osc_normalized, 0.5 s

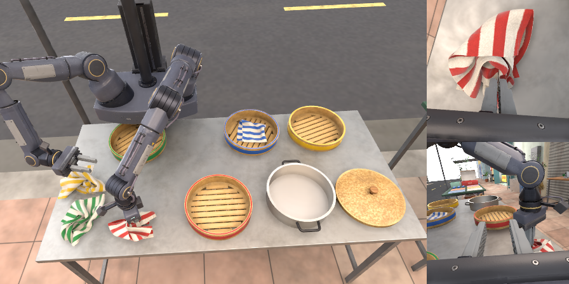R 455 -176 950, 29 96 -1, 96 -29 0, 34. L 602 -31 789, 0 0 -100, -93 -36 0, 2. Base. Camera 1113 254 1796, -65 3 -76, 7 100 -2

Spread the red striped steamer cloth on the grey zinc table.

[0.000, 0.000, 0.000, 0.000, 0.000, 0.000, 0.38, -0.032, 0.016, 0.332, -0.011, 0.006, 0.001, 1.00, 0.000, 0.000, 0.000]
